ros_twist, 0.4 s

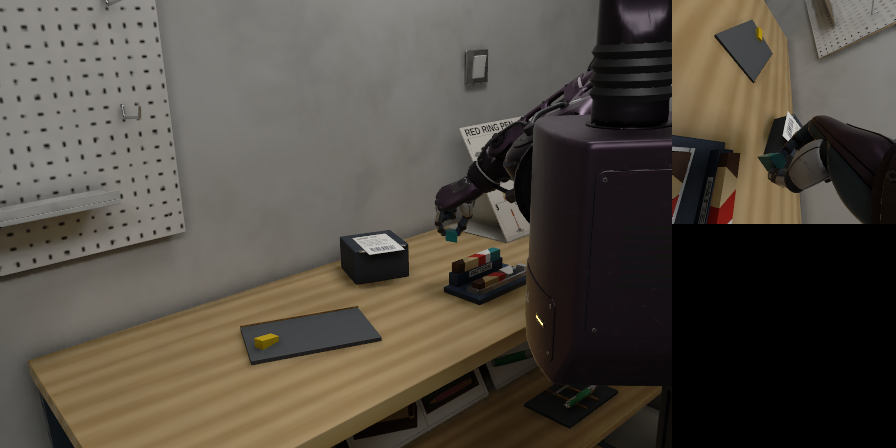R 160 -602 117, 6 -38 -92, 99 10 2, 7, tips 13 26 104, 13 52 105, 5 38 53, -8 35 47, -18 35 43. Base. Camera 239 552 481, 12 -95 -28, -99 -11 -5

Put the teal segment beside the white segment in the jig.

twist: {linear: {x: -0.178, y: -0.012, z: -0.038}, angular: {x: 0.12, y: 0.06, z: -1.24}}
gripper: {position: 0.000}
thumb: {thumb_x: 0.000, thumb_y: 0.000, thumb_z: 0.000}
index: {index_x: 0.000, index_y: 0.000, index_z: 0.000}
middle: {middle_x: 0.000, middle_y: 0.000, middle_z: 0.000}
ring: {ring_x: 0.000, ring_y: 0.000, ring_z: 0.000}
little: {little_x: 0.000, little_y: 0.000, little_z: 0.000}
cmd_vel: {linear: {x: 0.000, y: 0.000}, angular: {z: 0.000}}
